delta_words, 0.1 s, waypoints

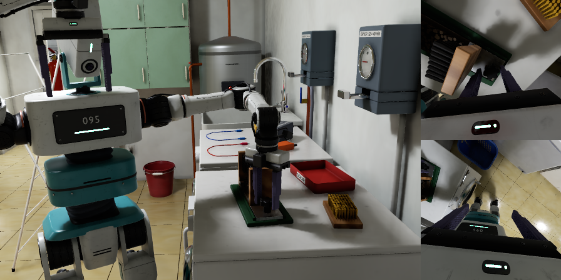R -323 105 927, 0 100 0, -89 0 -46, 128. L 154 476 1048, 0 100 0, 70 0 -72, 54. Base. Camera 533, -1 26 97, 100 3 0

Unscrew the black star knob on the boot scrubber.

R right 0 L up 1 near 1 cw 27
